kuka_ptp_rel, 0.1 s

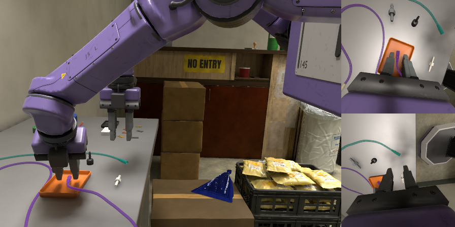R joints 126 2 22 86 -13 -53 -46, 546 -119 92, 0 0 -100, -100 -3 0, 30. L joints 100 -16 2 46 54 -54 105, 647 -11 36, 10 -49 -87, -98 -19 -1, 24. Torso joints 734. Camera 420 551 309, 0 -97 -23, -100 -1 3

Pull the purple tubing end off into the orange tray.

L: PTP_REL {A1 2.91, A2 0.57, A3 0.54, A4 2.58, A5 0.13, A6 -0.57, A7 -0.07}
